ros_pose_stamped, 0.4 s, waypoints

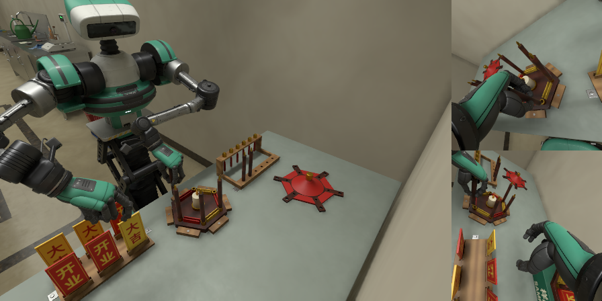R 541 -322 240, 0 1 -100, 56 83 1, 52, tips 15 13 124, 24 80 125, 6 81 125, -10 40 66, -22 39 59. L 427 -71 126, 0 -1 -100, -93 -36 0, 7, tips 15 -34 124, 24 -55 125, 6 -58 125, -10 -43 56, -22 -42 51. Base. Camera 1018 -415 689, -57 61 -55, 73 68 -1
right_pose: {position: {x: 0.5406, y: -0.3221, z: 0.2397}, orientation: {x: -0.295, y: -0.955, z: -0.005, w: 0.004}}
right_gripper: {position: 0.0522}
right_thumb: {thumb_x: 0.0147, thumb_y: 0.0132, thumb_z: 0.1243}
right_index: {index_x: 0.0242, index_y: 0.0802, index_z: 0.1251}
right_middle: {middle_x: 0.0063, middle_y: 0.0805, middle_z: 0.1250}
right_ring: {ring_x: -0.0099, ring_y: 0.0403, ring_z: 0.0658}
right_little: {little_x: -0.0217, little_y: 0.0391, little_z: 0.0591}
left_pose: {position: {x: 0.4269, y: -0.0712, z: 0.1257}, orientation: {x: 0.823, y: -0.567, z: 0.003, w: 0.002}}
left_gripper: {position: 0.0074}
left_thumb: {thumb_x: 0.0152, thumb_y: -0.0340, thumb_z: 0.1237}
left_index: {index_x: 0.0236, index_y: -0.0551, index_z: 0.1248}
left_middle: {middle_x: 0.0058, middle_y: -0.0577, middle_z: 0.1249}
left_ring: {ring_x: -0.0103, ring_y: -0.0428, ring_z: 0.0560}
left_little: {little_x: -0.0221, little_y: -0.0418, little_z: 0.0509}
base: {forward: 0.0000, left: 0.0000, turn_left: 0.000}

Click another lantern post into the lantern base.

right_pose: {position: {x: 0.5405, y: -0.3220, z: 0.2398}, orientation: {x: -0.295, y: -0.955, z: -0.005, w: 0.004}}
right_thumb: {thumb_x: 0.0151, thumb_y: 0.0127, thumb_z: 0.1242}
right_middle: {middle_x: 0.0063, middle_y: 0.0806, middle_z: 0.1249}
right_ring: {ring_x: -0.0099, ring_y: 0.0405, ring_z: 0.0653}
right_little: {little_x: -0.0213, little_y: 0.0391, little_z: 0.0577}
left_pose: {position: {x: 0.4347, y: -0.0714, z: 0.1171}, orientation: {x: 0.824, y: -0.566, z: 0.006, w: 0.003}}
left_gripper: {position: 0.0000}
left_thumb: {thumb_x: 0.0147, thumb_y: -0.0445, thumb_z: 0.1204}
left_index: {index_x: 0.0228, index_y: -0.0517, index_z: 0.1236}
left_middle: {middle_x: 0.0056, middle_y: -0.0507, middle_z: 0.1218}
left_ring: {ring_x: -0.0107, ring_y: -0.0423, ring_z: 0.0557}
left_little: {little_x: -0.0214, little_y: -0.0408, little_z: 0.0515}
base: {forward: -0.0001, left: -0.0004, turn_left: 0.000}
